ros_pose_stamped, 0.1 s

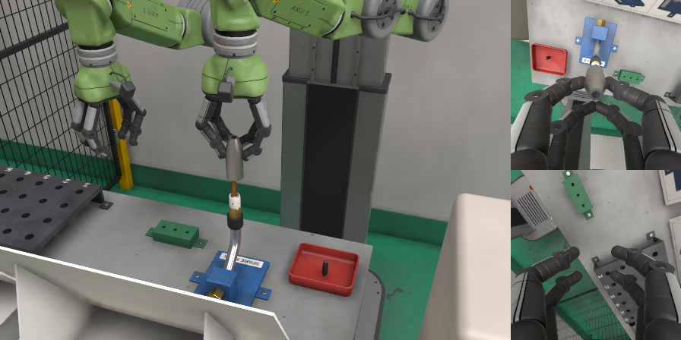R 498 -291 196, 0 0 -100, 91 -42 0, 39, tips 18 -28 146, 18 28 147, -18 27 147, -18 -28 146. L 534 -41 251, 1 -2 -100, 18 -98 2, 19, tips 18 16 146, 18 -18 145, -18 -4 145, -18 5 145. Base. Camera 1146 204 627, -80 -28 -54, -33 95 -1
right_pose: {position: {x: 0.4976, y: -0.2912, z: 0.1959}, orientation: {x: 0.844, y: 0.537, z: 0.000, w: 0.000}}
right_gripper: {position: 0.0392}
right_thumb: {thumb_x: 0.0185, thumb_y: -0.0276, thumb_z: 0.1465}
right_index: {index_x: 0.0184, index_y: 0.0276, index_z: 0.1466}
right_middle: {middle_x: -0.0184, middle_y: 0.0272, middle_z: 0.1466}
right_ring: {ring_x: -0.0184, ring_y: -0.0275, ring_z: 0.1464}
left_pose: {position: {x: 0.5343, y: -0.0409, z: 0.2505}, orientation: {x: 0.996, y: 0.091, z: 0.006, w: 0.012}}
left_gripper: {position: 0.0187}
left_thumb: {thumb_x: 0.0185, thumb_y: 0.0163, thumb_z: 0.1455}
left_index: {index_x: 0.0184, index_y: -0.0185, index_z: 0.1449}
left_middle: {middle_x: -0.0184, middle_y: -0.0042, middle_z: 0.1450}
left_ring: {ring_x: -0.0184, ring_y: 0.0046, ring_z: 0.1448}
base: {forward: 0.0000, left: 0.0000, turn_left: 0.000}

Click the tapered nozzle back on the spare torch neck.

right_pose: {position: {x: 0.4976, y: -0.2915, z: 0.1958}, orientation: {x: 0.844, y: 0.537, z: -0.001, w: 0.000}}
right_gripper: {position: 0.0394}
right_thumb: {thumb_x: 0.0182, thumb_y: -0.0281, thumb_z: 0.1463}
right_index: {index_x: 0.0184, index_y: 0.0273, index_z: 0.1467}
right_middle: {middle_x: -0.0184, middle_y: 0.0275, middle_z: 0.1466}
right_ring: {ring_x: -0.0184, ring_y: -0.0271, ring_z: 0.1464}
left_pose: {position: {x: 0.5334, y: -0.0422, z: 0.2448}, orientation: {x: 0.996, y: 0.091, z: 0.006, w: 0.012}}
left_gripper: {position: 0.0040}
left_thumb: {thumb_x: 0.0185, thumb_y: -0.0171, thumb_z: 0.1263}
left_index: {index_x: 0.0174, index_y: 0.0291, index_z: 0.1093}
left_middle: {middle_x: -0.0184, middle_y: 0.0390, middle_z: 0.1064}
left_ring: {ring_x: -0.0184, ring_y: -0.0385, ring_z: 0.1063}
